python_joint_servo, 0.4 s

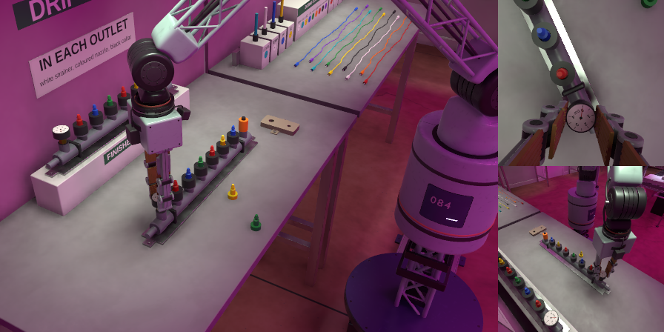R joints 45 45 87 0 48 168, 649 -613 113, 0 0 -100, 54 84 0, 40. Torso joints 132. Base. Camera 1437 -4 919, -73 -35 -59, -46 89 4
arm.servo_j([0.781, 0.791, 1.519, 0.003, 0.832, 2.925])
arm.gripper.move(0.040)
torso.move(0.132)
base.move(0.000, 0.000, 0.000)

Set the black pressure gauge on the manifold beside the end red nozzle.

arm.servo_j([0.781, 0.791, 1.519, 0.003, 0.832, 2.933])
arm.gripper.move(0.053)
